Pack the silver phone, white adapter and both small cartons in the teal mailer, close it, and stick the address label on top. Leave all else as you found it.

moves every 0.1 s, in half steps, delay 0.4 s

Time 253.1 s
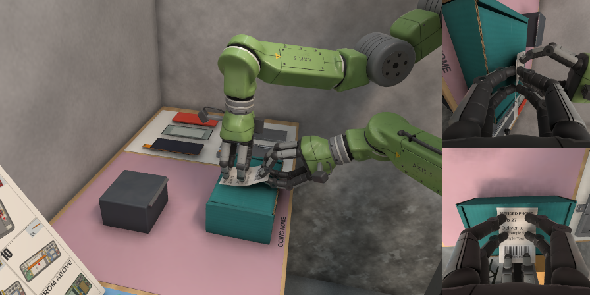C529 R512608417501600500524500597030t518477646i518522646m482523646r482478646e587546434 L528605413416550522452413512000t518506646i518493646m482493646r482506646e606559328

Rm500501501
Rr500497501
Lt500495498i500507497m500505498r500495498
Rr500497502 Lt500498499i500502499m500502499r500498499
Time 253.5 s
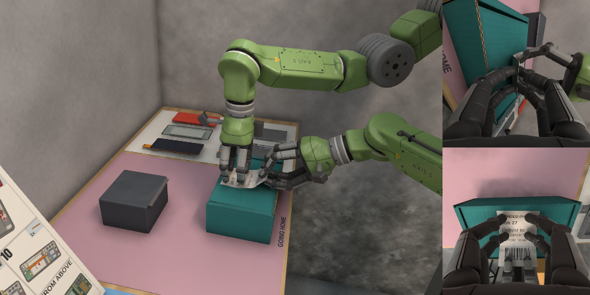C529 R512609417501600500524500597030t518477646i518522646m482523646r482479646e586546434 L528605413416550522452413512000t518506646i518493646m482493646r482506646e606559328

Rr500497502 Lt500501500i500499500m500499500r500501500
Rr500496502 Li500499500m500499500
Rm500502502r500496502 Lt500502500i500499500m500499500r500502500
Ri500501501 Lt500503500i500500499m500498500r500503500
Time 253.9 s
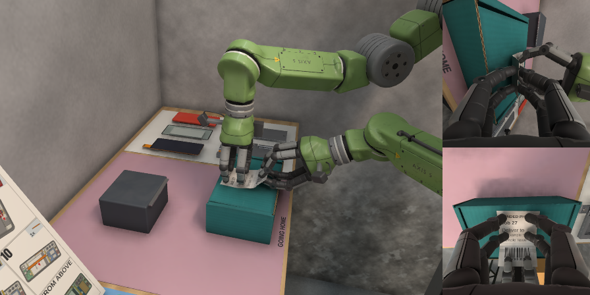C529 R512609417501600500524500597030t518477646i518522646m482522646r482478646e586546434 L528605413416550522452413512000t518506646i518492647m482492646r482506646e606559328

Rr500496502 Lt500506500i500497499m500495500r500506500
Rm500503501 Lt500507500i500495498m500494500r500507500
Rr500495501 Li500495498
Ri500502501 Lt500503500
